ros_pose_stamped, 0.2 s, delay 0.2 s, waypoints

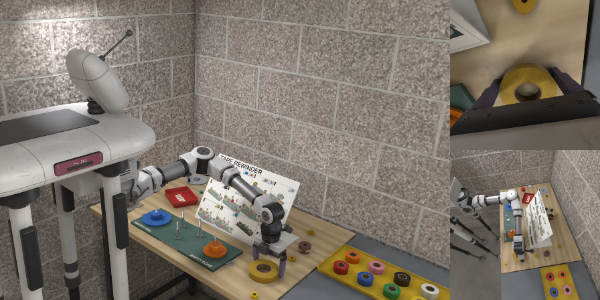R 599 -373 15, 1 0 -100, 0 -100 0, 104. Base. Camera -531 -1157 996, 69 62 -36, 68 -73 3
pose: {position: {x: 0.5986, y: -0.3729, z: 0.0154}, orientation: {x: 1.000, y: 0.000, z: 0.003, w: 0.001}}
gripper: {position: 0.1044}
base: {forward: 0.0000, left: 0.0000, turn_left: 0.000}

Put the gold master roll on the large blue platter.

pose: {position: {x: 0.5918, y: -0.3656, z: 0.0554}, orientation: {x: 1.000, y: 0.000, z: 0.000, w: 0.001}}
gripper: {position: 0.0948}
base: {forward: 0.0003, left: -0.0002, turn_left: 0.000}
